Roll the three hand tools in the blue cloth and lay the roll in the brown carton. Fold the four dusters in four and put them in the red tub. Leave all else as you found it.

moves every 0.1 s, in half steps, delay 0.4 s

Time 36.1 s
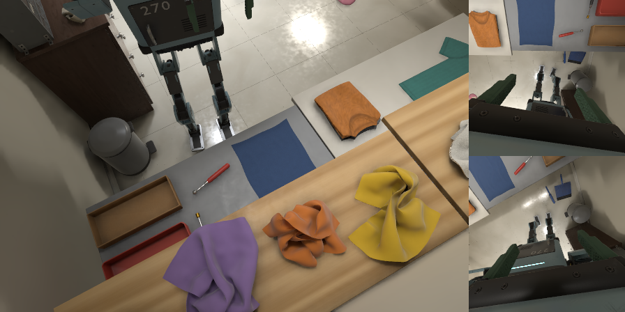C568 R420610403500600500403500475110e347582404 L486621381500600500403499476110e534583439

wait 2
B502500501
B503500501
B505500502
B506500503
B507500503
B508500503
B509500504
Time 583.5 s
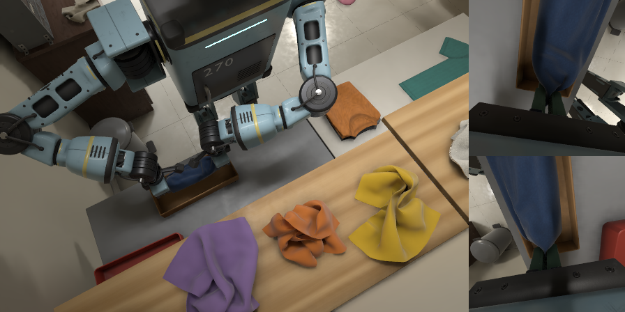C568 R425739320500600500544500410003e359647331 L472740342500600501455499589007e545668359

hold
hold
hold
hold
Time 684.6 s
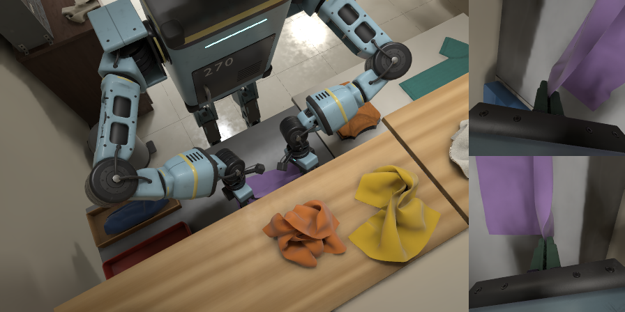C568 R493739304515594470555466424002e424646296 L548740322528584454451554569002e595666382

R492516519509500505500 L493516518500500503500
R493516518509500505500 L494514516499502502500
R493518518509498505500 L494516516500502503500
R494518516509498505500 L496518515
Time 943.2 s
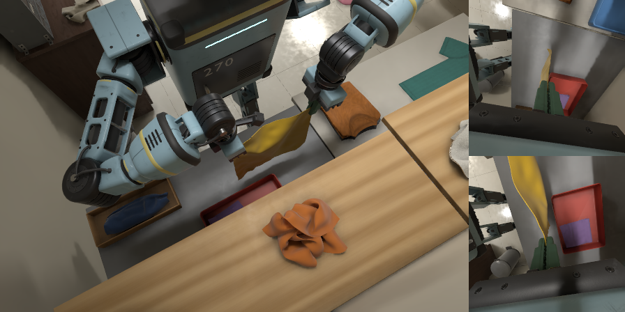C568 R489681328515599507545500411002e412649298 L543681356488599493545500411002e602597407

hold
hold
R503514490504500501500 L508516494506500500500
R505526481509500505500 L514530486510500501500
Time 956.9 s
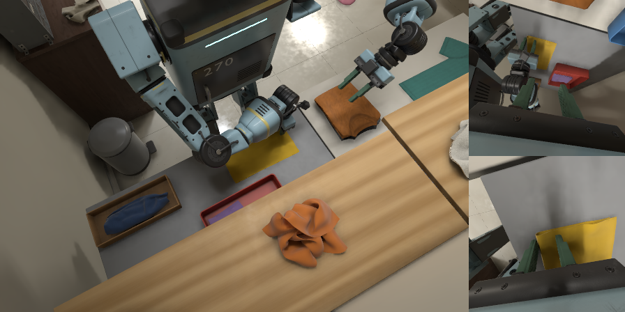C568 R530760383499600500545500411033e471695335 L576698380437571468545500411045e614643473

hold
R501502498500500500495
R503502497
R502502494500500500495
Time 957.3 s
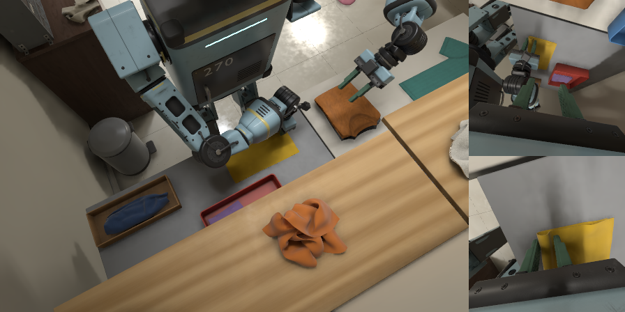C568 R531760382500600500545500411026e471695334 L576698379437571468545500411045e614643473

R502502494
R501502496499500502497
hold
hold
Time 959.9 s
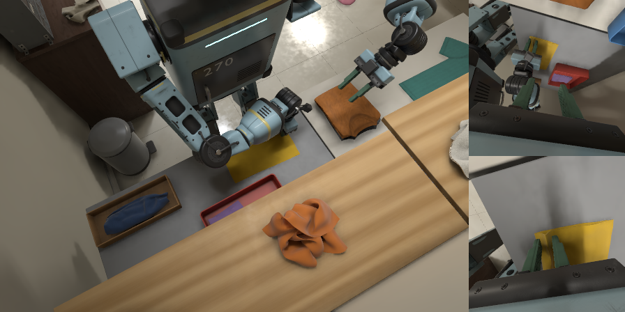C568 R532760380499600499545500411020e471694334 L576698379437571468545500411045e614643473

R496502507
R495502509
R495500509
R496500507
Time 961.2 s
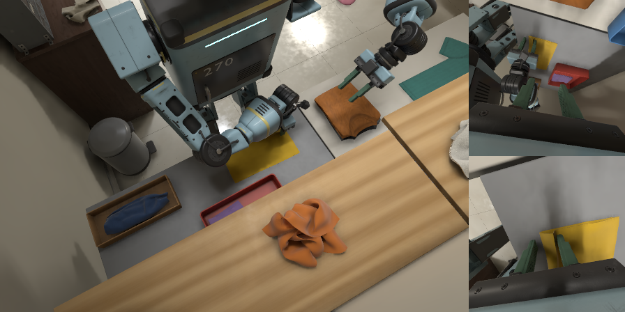C568 R530760384499600499545499411037e471695335 L576698379437571468545500411045e614643473

hold
hold
hold
R500498500500514500504
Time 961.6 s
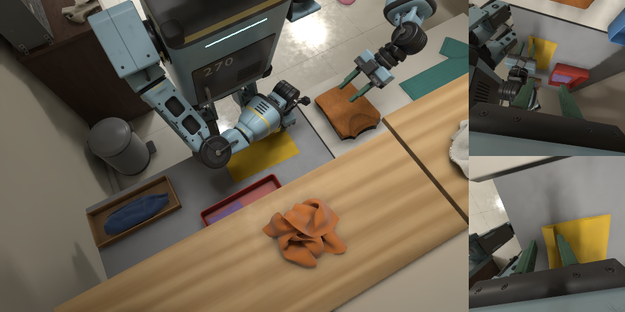C568 R530754384500600500546500411037e471693333 L576698379437571468545500411045e614643473

R498496499500528500500
R497496497500534500500
R497496497500534500500
R497498497500534500500
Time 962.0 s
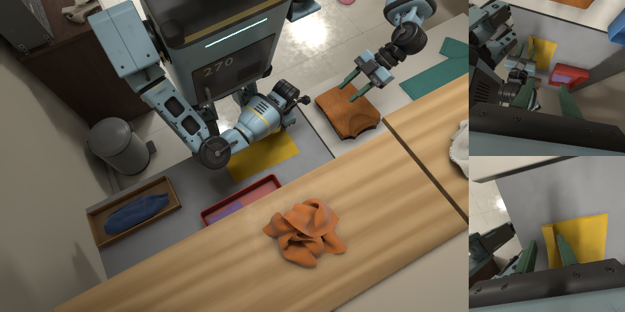C568 R530752384500600501546501411037e471693333 L576698379437571468545500411045e614643473

R497498497500534500500
R497500497500534500500
R497500497500534500500
R497500497500534500500e493508505
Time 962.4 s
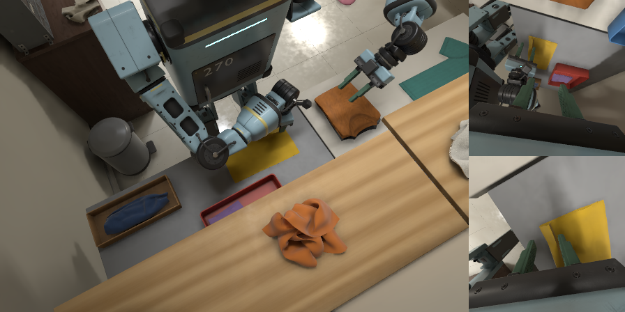C568 R529751383500600501523501403041e469696334 L576698379437571468545500411045e614643473

R497500500500534500500
R498500499500534500500
R497500497500534500500
R497500497500532500500
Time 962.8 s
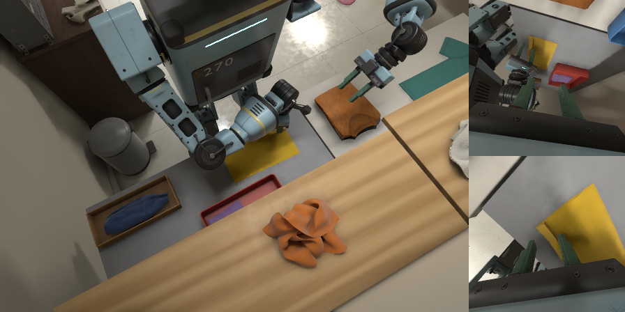C568 R529751383500600501497501400041e467699336 L576698379437571468545500411045e614643473

R497502500500532500500
R497504500500534500500
R497504497500534500500
R496504499500534500500
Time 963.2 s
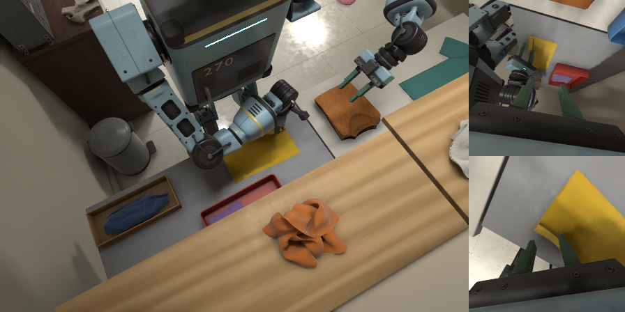C568 R528751382500600501471501404041e465701337 L576698379437571468545500411045e614643473

R497506497500534500500
R497508500500534500500e492510509
R498508499500534500500
R497508500500534500500
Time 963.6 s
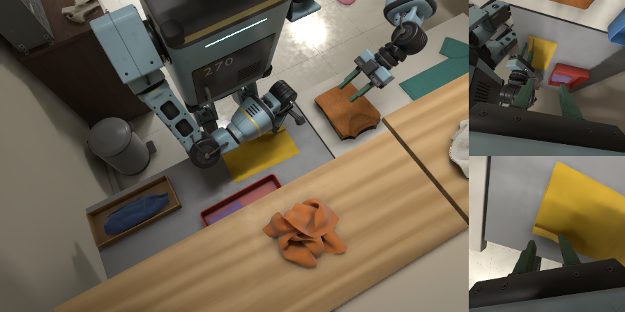C568 R527752382500600501450501413041e462704340 L576698380437571468545500411045e614643473

R496510499500534500500
R497510500500532500500
R498510499500530500500
R497506500500518500500
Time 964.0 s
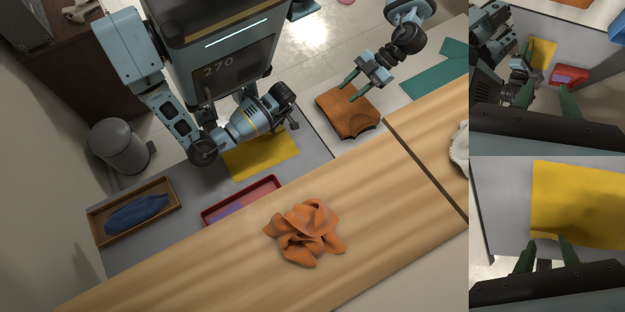C568 R527753382500600501427501431041e460707342 L576698379437571468545500411045e614643473

hold
hold
R500500500500500500500
hold
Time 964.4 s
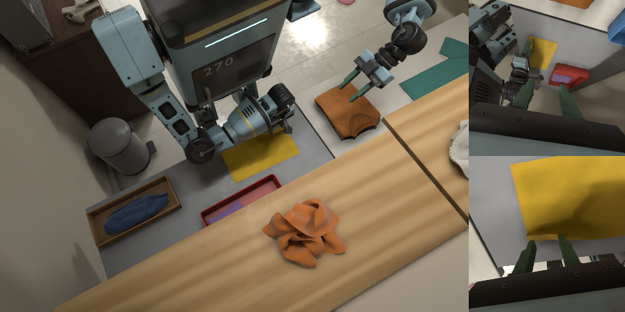C568 R526755382500600501412501452041e458710346 L576698379437571468545500411045e614643473

R502506501
R502510501
R502510501
R500510503
R500512503
R500512500
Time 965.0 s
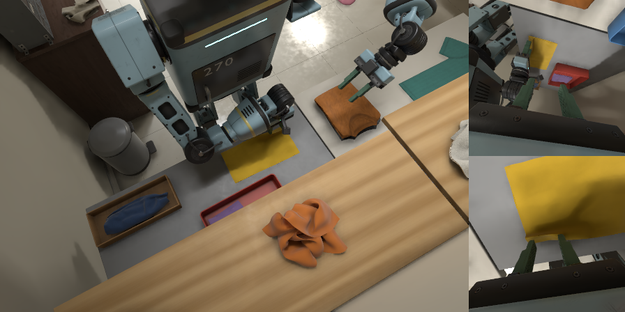C568 R526756382500600501411501454041e457710346 L576698379437571468545500411045e614643473

R500512500
R500512503
R500510503
R500500500
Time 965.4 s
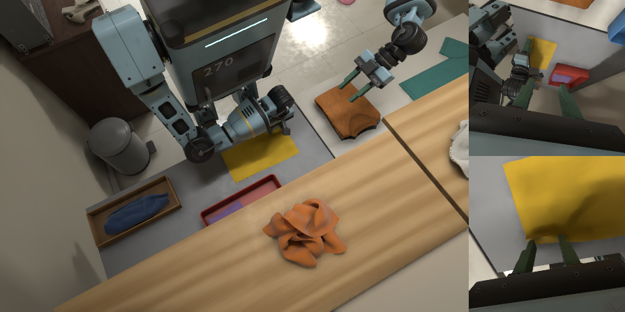C568 R526758382500600501411500454041e457711347 L576698379437571468545500411045e614643473

R498498499
hold
hold
hold
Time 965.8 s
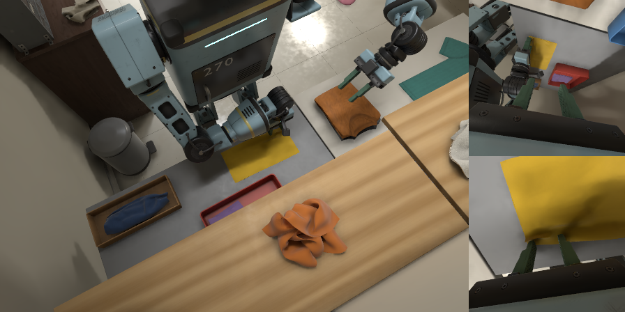C568 R526760383501600501411501454041e457711348 L576698379437571468545500411045e614643473

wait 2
R500502500500500500495
R498504499
R497506497500500500495
R497506497
R496506499499500502497
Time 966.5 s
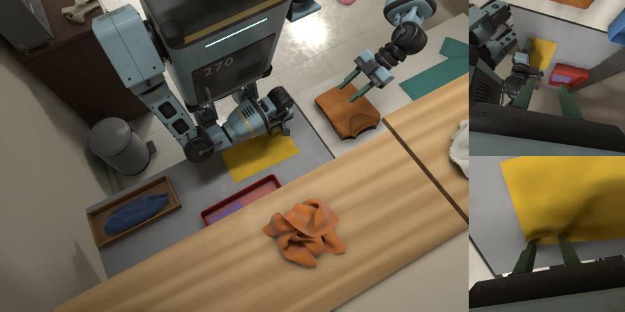C568 R526760382500600501411501454041e457711348 L576698379437571468545500411045e614643473

hold
hold
R496506499502500501495
R494506498
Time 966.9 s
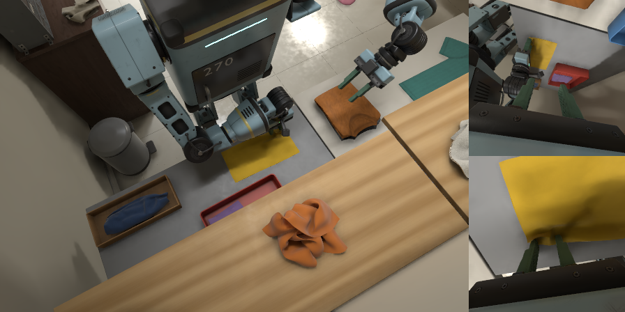C568 R526760382501600501411501454031e456711347 L576698380437571468545500411045e614643473

R494508498499502502495
R494506498
R494506498500500503500
hold
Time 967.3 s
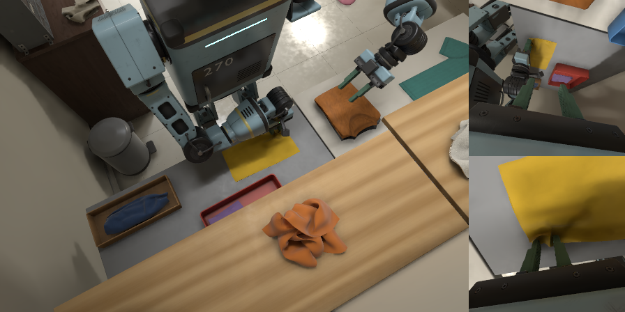C568 R526760382501600501411501454024e456711347 L576698380437571468545500411045e614643473

hold
R495506496499500502495
R494508495
R493508496500500503495
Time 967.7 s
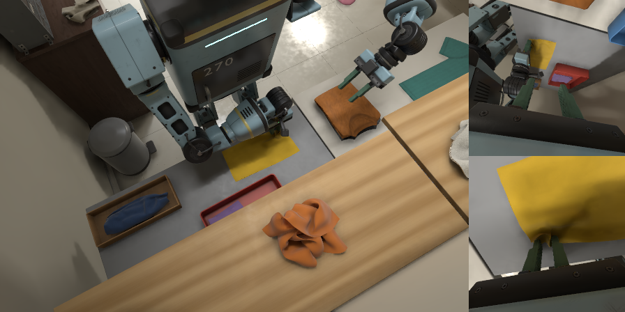C568 R525760382501600501411501454019e456711347 L576698380437571468545500411045e614643473

R493506496
R494506498499500502497
hold
R500500500500500500500
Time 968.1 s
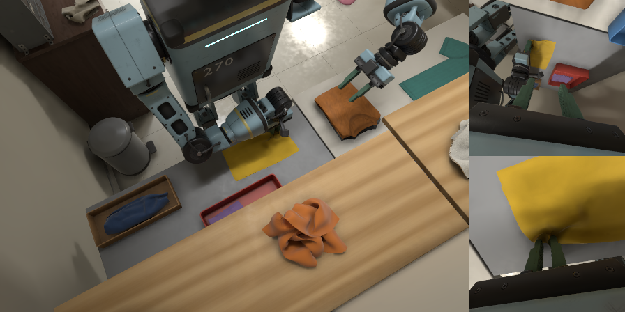C568 R525760382501600500411501454010e455711347 L576698380437571468545500411045e614643473

hold
hold
R500502500502500501503
hold
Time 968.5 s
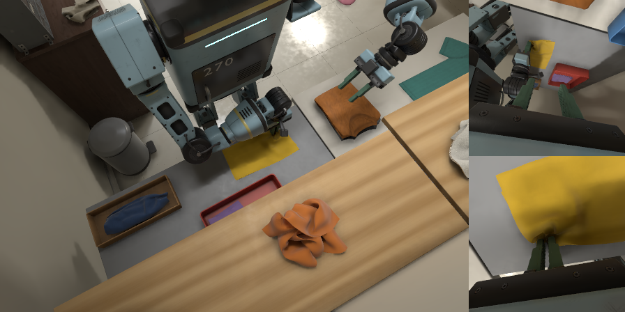C568 R525760381501600500411501454008e455711347 L576698380437571468545500411045e614643473

R500502500500500500500
R500502500500500500497
hold
R500502500500500500497
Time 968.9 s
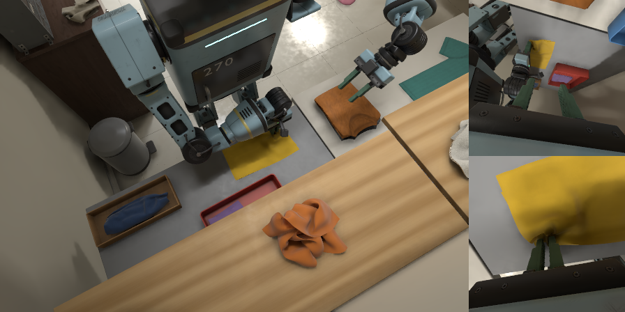C568 R525760381500600501411501454009e455711347 L576698380437571468545500411045e614643473

R497504500
R496506499
hold
R496506499
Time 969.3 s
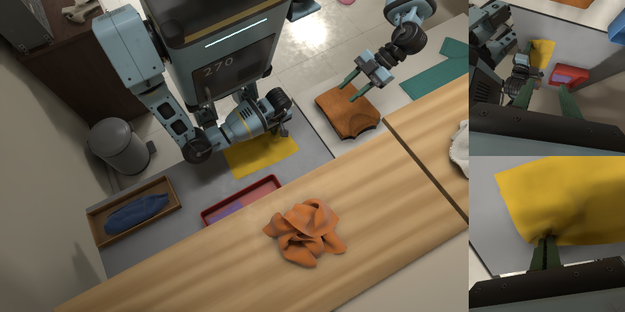C568 R525760381500600501411501454002e455711347 L576698379437571468545500411045e614643473

R496506499499500502504
hold
hold
hold
R498506499502500501500
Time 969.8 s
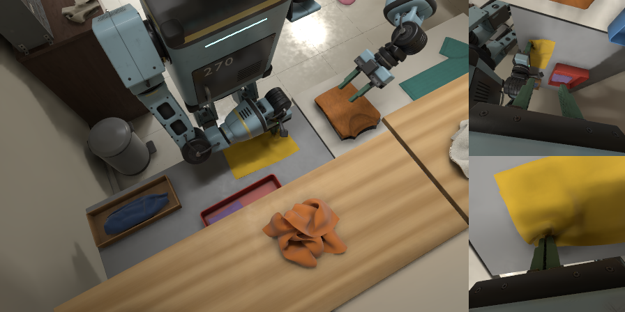C568 R524760381501600501411501454002e455712347 L576698380437571468545500411045e614643473

hold
hold
R497488497
R497478495499502502500
R500470494
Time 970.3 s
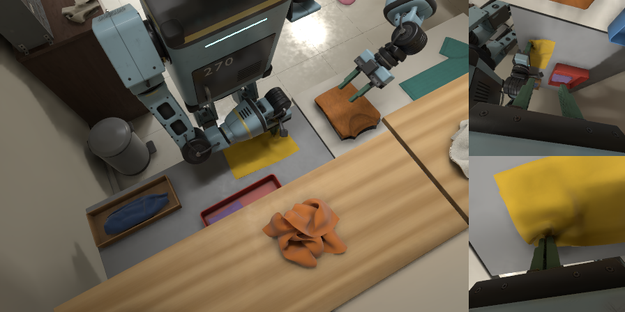C568 R524760381501600500411501454002e455712347 L576698380437571468545500411045e614643473

R498468496499502502500
R497468495499500502500
R498470493500498500500
R498470493502494501500
